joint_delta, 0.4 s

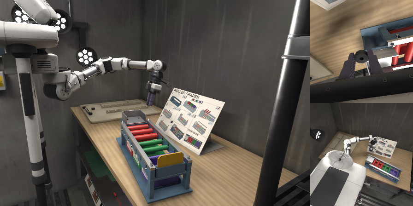R joints -32 107 89 91 61 100 -51, 706 -131 204, -25 3 -97, -17 -99 1, 28. Torso joints 637. Base. Camera 131 -1098 516, 52 81 -27, 85 -53 4

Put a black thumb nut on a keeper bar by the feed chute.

R499500500500500500501472 B463436502
